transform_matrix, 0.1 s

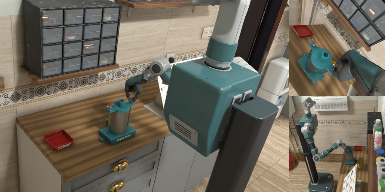R 540 -176 1041, 1 -2 -100, 94 35 0, 4, tips 16 33 124, 16 60 125, 6 44 63, -10 41 57, -21 41 52. Base. Camera -349 691 1721, 60 -65 -47, -66 -73 15
matrix: -0.348 0.937 0.011 0.540 0.937 0.349 -0.018 -0.176 -0.021 0.004 -1.000 1.041; gripper: 0.004; thumb: 0.016 0.033 0.124; index: 0.016 0.060 0.125; middle: 0.006 0.044 0.063; ring: -0.010 0.041 0.057; little: -0.021 0.041 0.052
base: 0.000 0.000 0.000

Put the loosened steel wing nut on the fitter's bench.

matrix: -0.332 0.943 0.010 0.539 0.943 0.332 -0.017 -0.178 -0.020 0.003 -1.000 1.062; gripper: 0.000; thumb: 0.016 0.044 0.121; index: 0.017 0.049 0.121; middle: 0.006 0.045 0.062
